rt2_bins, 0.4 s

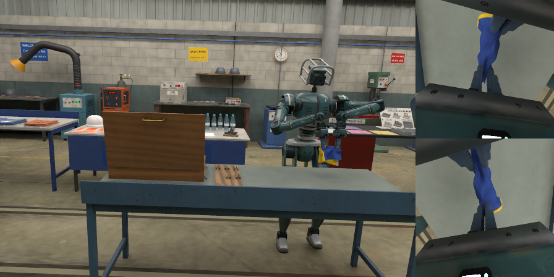R 463 -51 208, 24 11 -96, 97 -5 24, 4. L 474 36 213, 25 -15 -96, -96 6 -26, 11. Base. Camera 2484 -868 663, -98 2 -20, 1 100 3

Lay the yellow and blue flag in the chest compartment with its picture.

0 128 128 128 128 128 128 243 128 128 128 128 128 128 236 128 89 128
